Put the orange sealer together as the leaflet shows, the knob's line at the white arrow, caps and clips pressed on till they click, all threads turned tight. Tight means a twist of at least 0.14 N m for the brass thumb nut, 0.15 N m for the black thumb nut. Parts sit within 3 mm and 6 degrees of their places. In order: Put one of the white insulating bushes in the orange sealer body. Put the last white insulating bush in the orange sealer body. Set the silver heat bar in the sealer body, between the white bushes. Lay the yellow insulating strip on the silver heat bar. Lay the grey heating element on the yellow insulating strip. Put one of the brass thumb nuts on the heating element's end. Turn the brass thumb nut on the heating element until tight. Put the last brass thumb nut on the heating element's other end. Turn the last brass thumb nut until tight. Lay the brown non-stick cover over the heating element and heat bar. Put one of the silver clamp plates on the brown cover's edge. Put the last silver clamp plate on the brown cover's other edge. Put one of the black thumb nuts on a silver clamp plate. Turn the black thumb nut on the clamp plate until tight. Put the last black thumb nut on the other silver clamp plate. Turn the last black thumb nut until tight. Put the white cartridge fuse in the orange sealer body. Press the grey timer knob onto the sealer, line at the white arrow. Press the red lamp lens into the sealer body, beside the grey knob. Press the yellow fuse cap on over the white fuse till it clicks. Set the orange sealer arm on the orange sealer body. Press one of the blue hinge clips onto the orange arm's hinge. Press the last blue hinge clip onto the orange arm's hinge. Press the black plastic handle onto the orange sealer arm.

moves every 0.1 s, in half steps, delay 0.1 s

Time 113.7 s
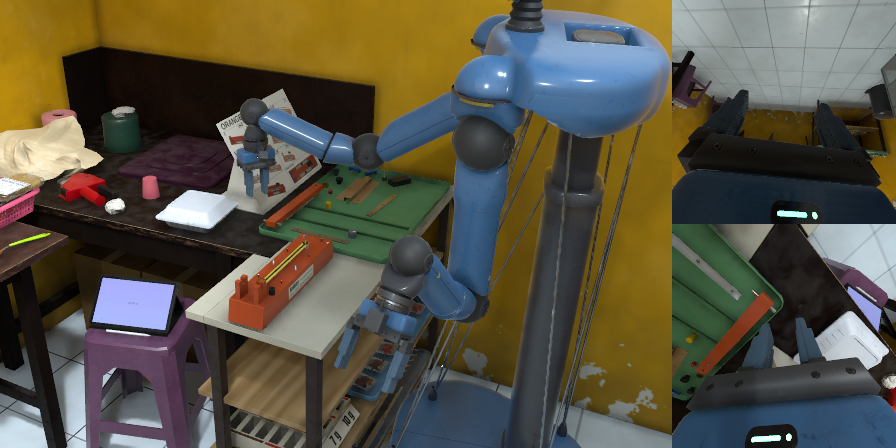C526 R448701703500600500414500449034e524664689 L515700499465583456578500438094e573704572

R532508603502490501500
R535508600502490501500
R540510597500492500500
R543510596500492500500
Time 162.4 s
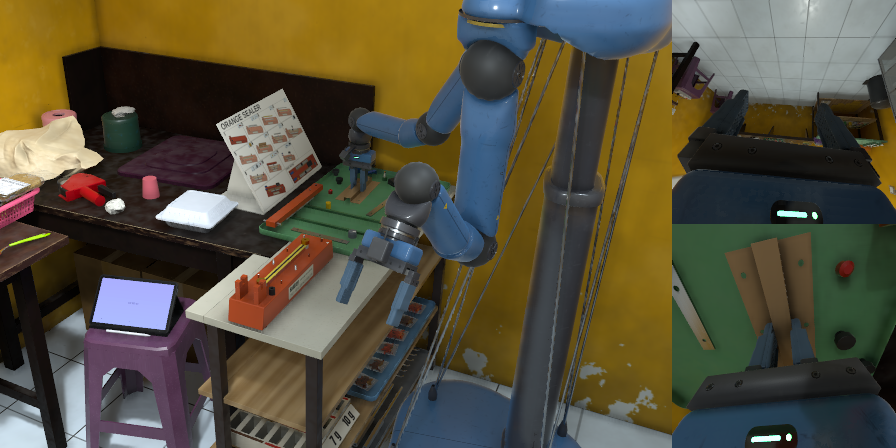C526 R521730776500600500408500539022e569655714 L515665499465583456578500438094e573669572

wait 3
R501478498
R498458493
R488448467
R476448438
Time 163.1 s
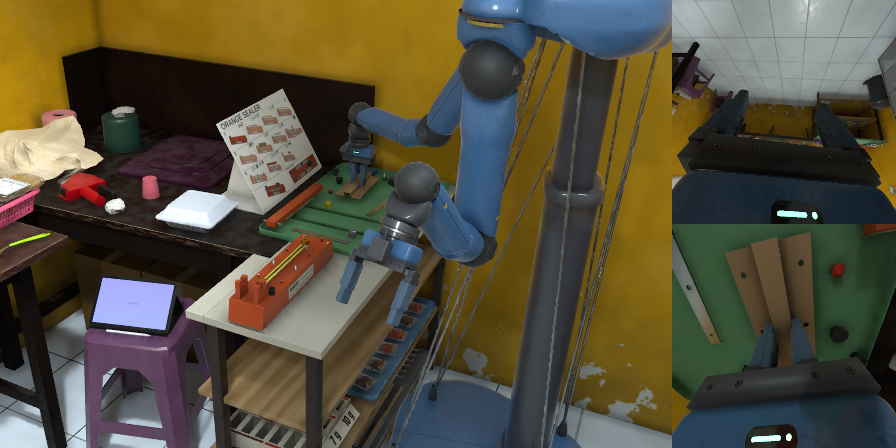C526 R521723774500600500408500539022e570656712 L515665499465582456578500438094e573669572

R469456419
R468466410
R465474405500502500500
R463478404
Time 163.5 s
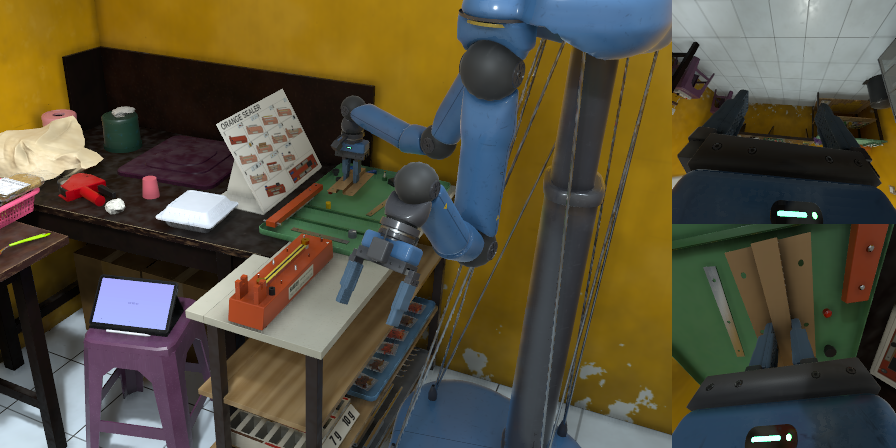C526 R514714756500600500408500540022e572661702 L515665499465583456578500438094e573669572

R463482404
R464484402
R464484402
R463486404
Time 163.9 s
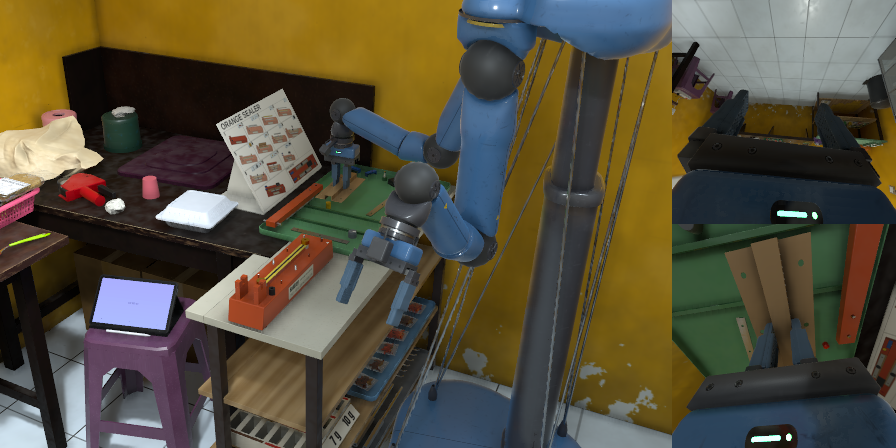C526 R506710734500600501408500540022e572664693 L515665499465582456578500438094e573669572

R465488405
R465488405
R463488404
R464490402497502501500
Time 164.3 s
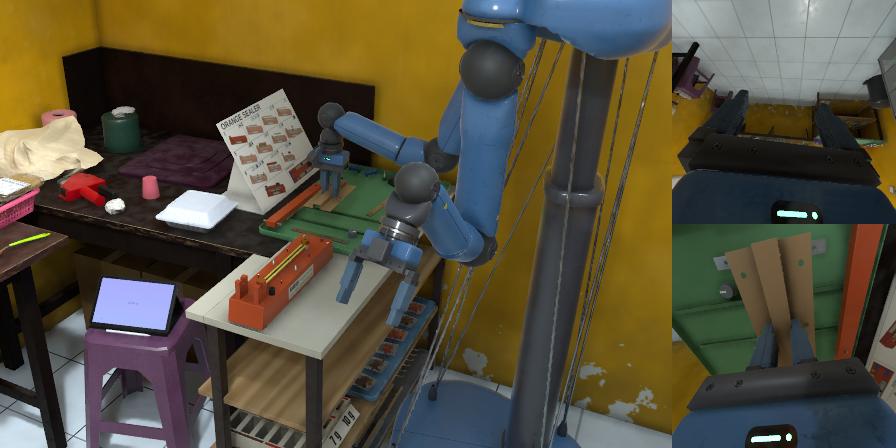C526 R498707713500600501408500540022e572664686 L515665499465583456578500438094e573669572

R464490402
R463492404
R463492404
R463492404
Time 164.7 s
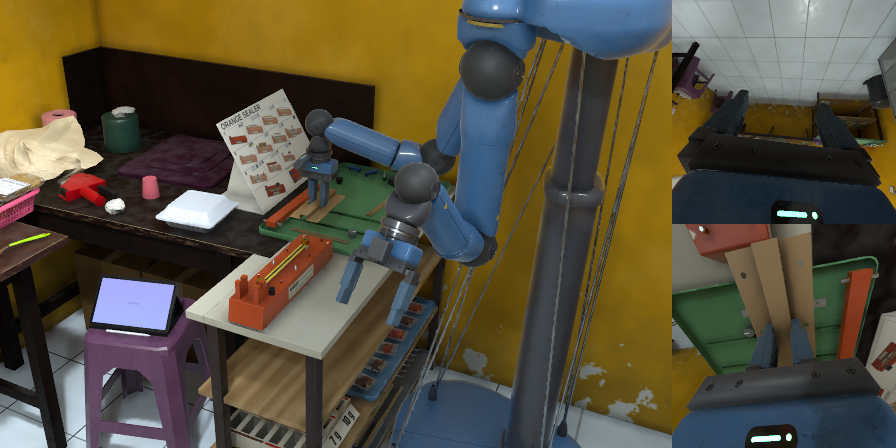C526 R490706692500600500409500541022e568664681 L515665499465583456578500438094e573669572

R463492404
R463494404
R463494404
R463494404500502500500
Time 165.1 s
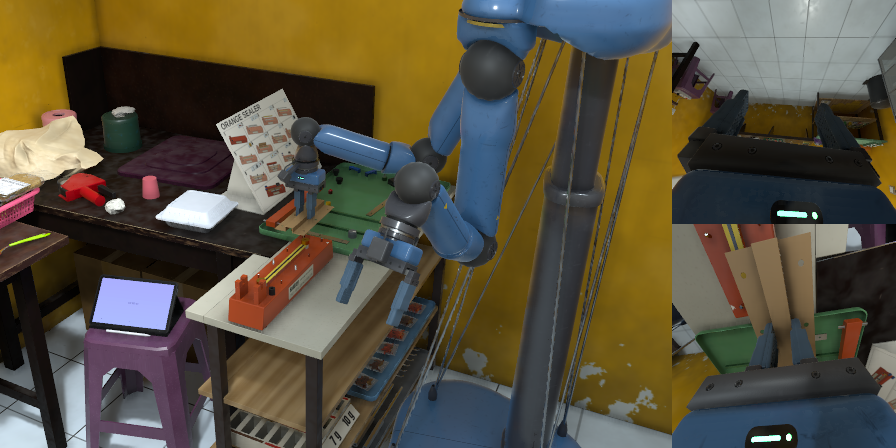C526 R482704670500600500409500541022e561661674 L515665499465583456578500438094e573669572

R463496404
R463496404
R465498405
R467498407
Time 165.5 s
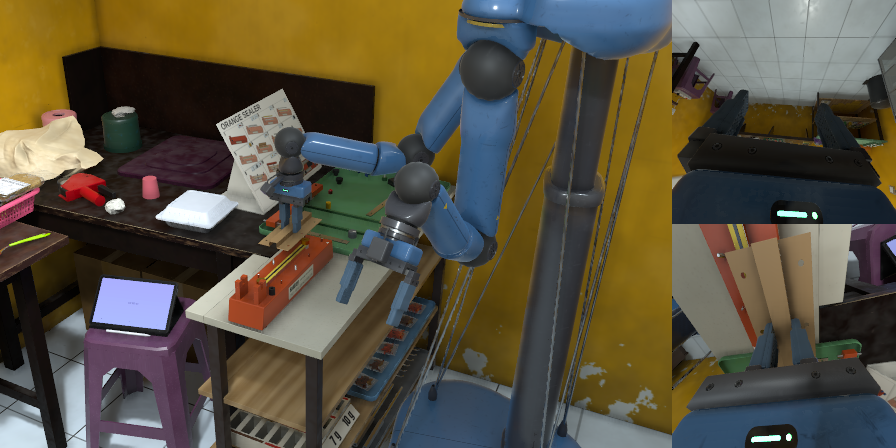C526 R473704649500600501409500542022e552656666 L515665499465583456578500438094e573669572

R469500419
R475500433
R482502452
R487504469
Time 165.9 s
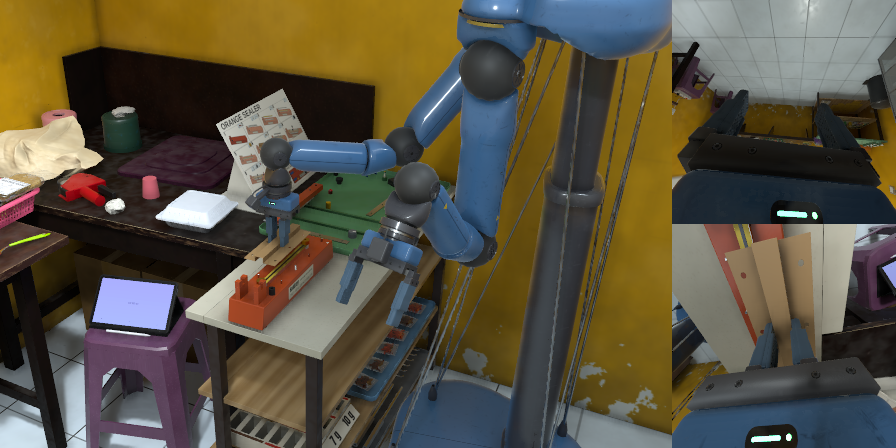C526 R467704632500600500409500542022e544649657 L515665499465583456578500438094e573669572

R494508486
R499510497
R502510501
R502510501
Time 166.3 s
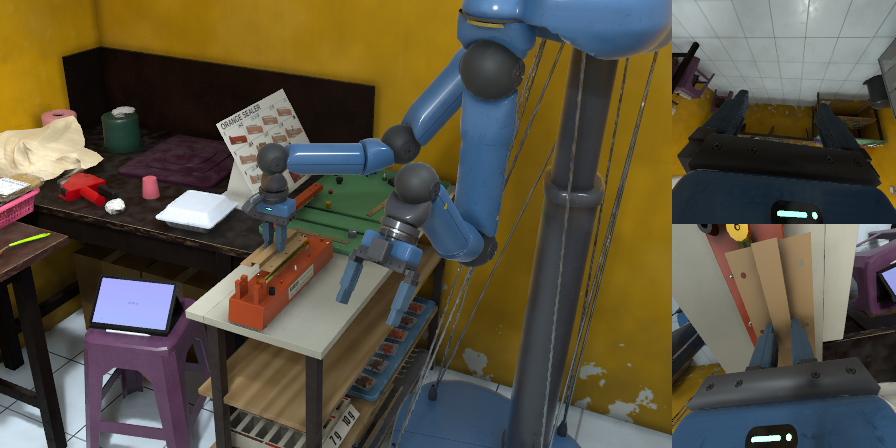C526 R466706629500600500409500542022e541646655 L515665499465583456578500438094e573669572

R500506500
R500504500
hold
hold
